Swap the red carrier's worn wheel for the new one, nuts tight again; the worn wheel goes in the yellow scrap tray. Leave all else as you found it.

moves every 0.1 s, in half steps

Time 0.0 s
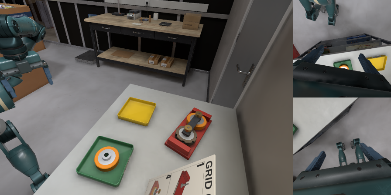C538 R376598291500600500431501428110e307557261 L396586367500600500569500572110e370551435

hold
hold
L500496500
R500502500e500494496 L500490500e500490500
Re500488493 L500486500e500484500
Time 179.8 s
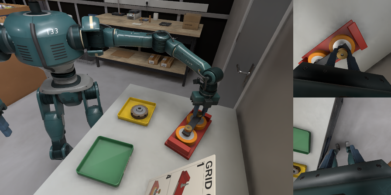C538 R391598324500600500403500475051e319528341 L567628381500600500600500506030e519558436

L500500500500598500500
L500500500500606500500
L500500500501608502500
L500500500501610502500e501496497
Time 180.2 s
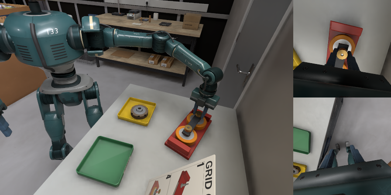C538 R391598324500600500403500475051e319528341 L567628381500600500570500429030e519558437

L500502500501610502500
L500502500501608502500
L500502500501608502500
L500502500501608502500
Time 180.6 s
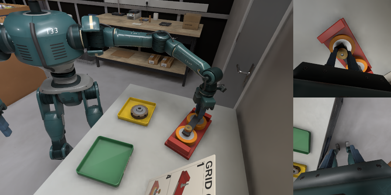C538 R391598324500600500403500475051e319528341 L567628381500600500497500400030e519558437

L500502500501608502500
L500502500501610502500
L500502500501610502500
L502502499501608502500
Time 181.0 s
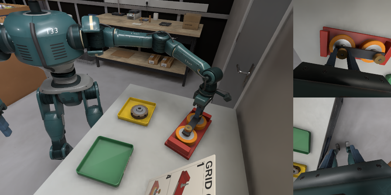C538 R391598324500600500403500475051e319528341 L567628381500600499426500433030e519559437

L501502497501608502500e501496494
L501502497501610502500
L499502498501610502500
L499502498500610500500
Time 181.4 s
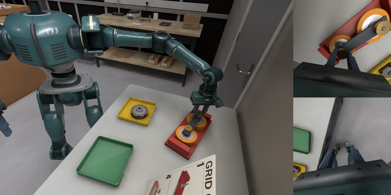C538 R391598324500600500403500475051e319528341 L567628381500600500400500507030e519558437

L499502498500610500500
L499502498501608502500
L499502498501608502500
L499502498501610502500
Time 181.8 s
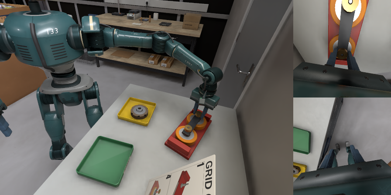C538 R391598324500600500403500475051e319528341 L567628381501600500436501577030e519559437

Re500502500 L499502498501610502500e500496496
L499502498501610502500
L499502498501608502500
L499502498502608503500
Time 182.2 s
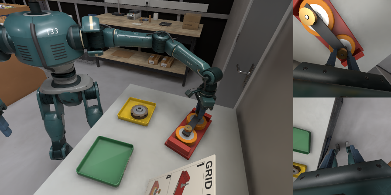C538 R391598324500600500403500475051e319528341 L567628381501600499501501600030e519559437

L499502498504586502500
L499502498503544501500
hold
hold
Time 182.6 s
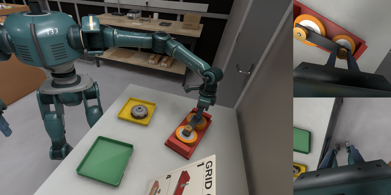C538 R391598324500600500403500475051e319528341 L567628381500600500539500592030e519559437

L499502498500498500510
L499502498500498500508
hold
L501500502502500499500
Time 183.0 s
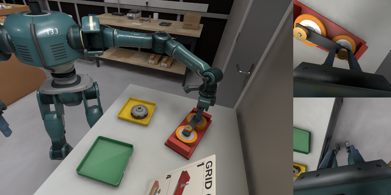C538 R391598324500600500403500475051e319528341 L567628381500600499539500592038e519559437

L501500502502492499500
L500498500500456500500
L500498500500416500500
L500500500500396500500
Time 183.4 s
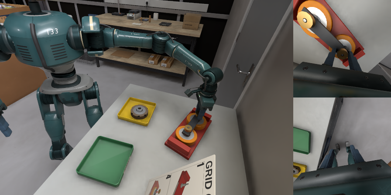C538 R391598324500600500403500475051e319528341 L567628381500600500498500600038e519559437

L500502500500392500500
Re498500501 L500500500499390498500e500494500
L500500500499390498500
L500498500500392500500
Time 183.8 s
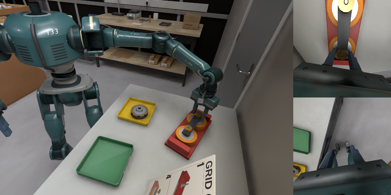C538 R391598324500600500403500475051e319528341 L567628381500600500427500568038e519558437

L501500502500392500500
L500500500502392499500
L500502500501390497500
L500500500499390498500
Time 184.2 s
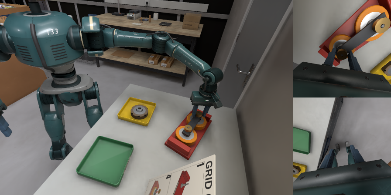C538 R391598324500600500403500475051e319528341 L567628381500600500400500494038e519559436

L500500500499392498500
L500500500500392500500e502494499
L500500500500392500500
L500498500499390498500
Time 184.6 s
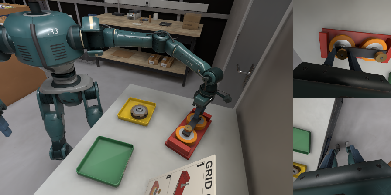C538 R391598324500600500403500475051e319528341 L567628381500600500435500424038e519558436

L500500500499390498500
L500500500500392500500
L500500500500392500500
L500500500502392499500
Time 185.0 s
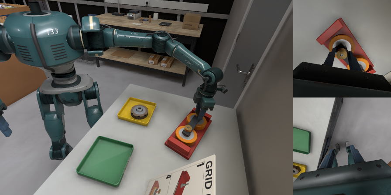C538 R391598324500600500403500475051e319528341 L567628381500600500500500400038e519558437

L500500500502392499500
L500500500500390500500e502494499
L500500500499390498500
L500500500499392498500
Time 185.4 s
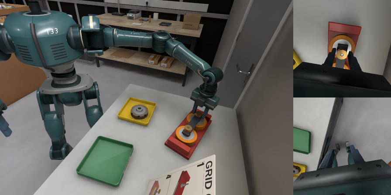C538 R391598324500600500403500475051e319528341 L567628381500600500579500438038e519558436

L500502500500392500500
L500500500500392500500
L500500500500398500500
L500500500500436500500
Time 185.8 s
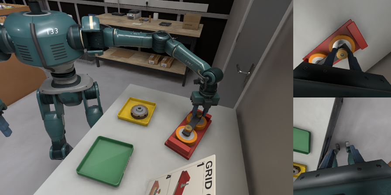C538 R391598324500600500403500475051e319528341 L567628381500600500600500502038e519558436

L500500500500476500500
hold
hold
L500500500500500500462
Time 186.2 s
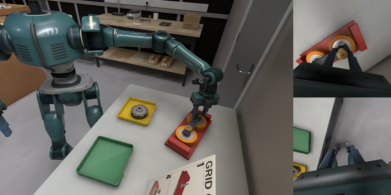C538 R391598324500600500403500475051e319528341 L567628381500600500599500513038e519558436

hold
hold
hold
L500500500500508500500
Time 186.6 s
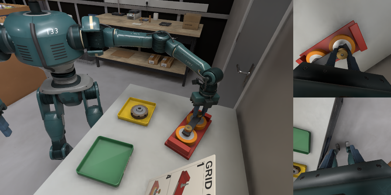C538 R391598324500600500403500475051e319528341 L567628381500600500599500512030e519558436

L500500500500546500500
L500500500500586500500
Re500502500 L500500500500604500500e499494498
L500500500501608502500
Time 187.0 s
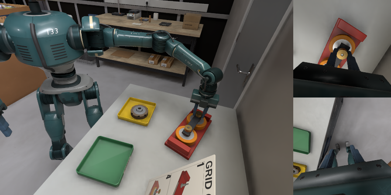C538 R391598324500600500403500475051e319528341 L567628381500600500588500453030e519558436

L500500500501610502500
L500500500501610502500
L500500500501608502500
L500500500501608502500
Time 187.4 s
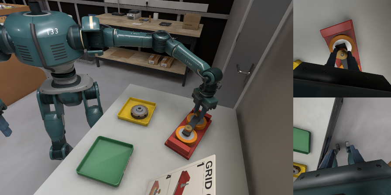C538 R391598324500600500403500475051e319528341 L567628381500600500527499404030e519558437

L500500500501608502500
L502500499501610502500
L502500499501610502500
L502500499501608502500
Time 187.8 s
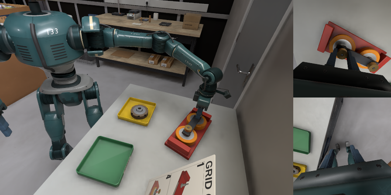C538 R391598324500600500403500475051e319528341 L567628381500600500449500414030e519559437

L502500499501608502500e501496494
L501500497501610502500
L501500497500610500500
L501500497500608500500
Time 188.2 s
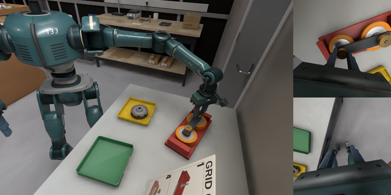C538 R391598324500600500403500475051e319528341 L567628381500600500403500477030e519558436

L501500497500608500500
L501498497501610502500
L499498498501610502500
L499498498499610503500
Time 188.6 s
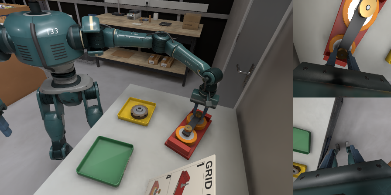C538 R391598324500600500403500475051e319528341 L567628381501600500411500545030e519559437

L499498498499610503500
L499498498499608503500e502496496
L499498498501608502500
L499498498501610502500
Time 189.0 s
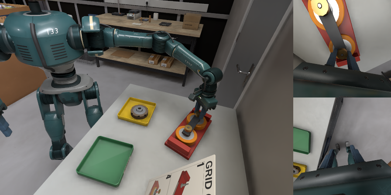C538 R391598324500600500403500475051e319528341 L568628381501600500481501598030e519559437

L499498498501610502500
L499498498501602502500
L499498498501564502500
hold
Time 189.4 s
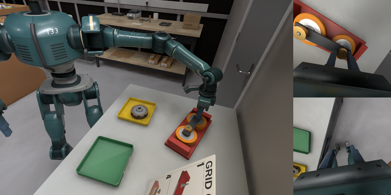C538 R391598324500600500403500475051e319528341 L568628381500600499539501592030e519559437

L497498499503504501500
hold
hold
L499498498501498502510
